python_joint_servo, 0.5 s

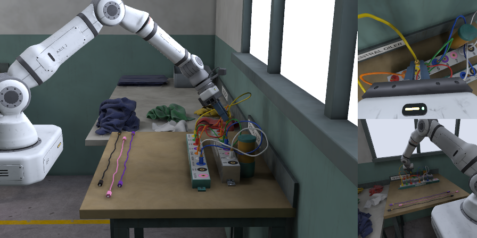R joints -25 47 82 -51 36 81, 755 216 1001, 55 -25 -80, -32 -95 7, 13. Torso joints 569. Camera 532 -1305 1420, 3 96 -27, 100 -3 0
arm.servo_j([-0.442, 0.826, 1.423, -0.889, 0.632, 1.409])
arm.gripper.move(0.013)
torso.move(0.569)

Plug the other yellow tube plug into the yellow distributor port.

arm.servo_j([-0.461, 0.858, 1.496, -1.015, 0.547, 1.657])
arm.gripper.move(0.000)
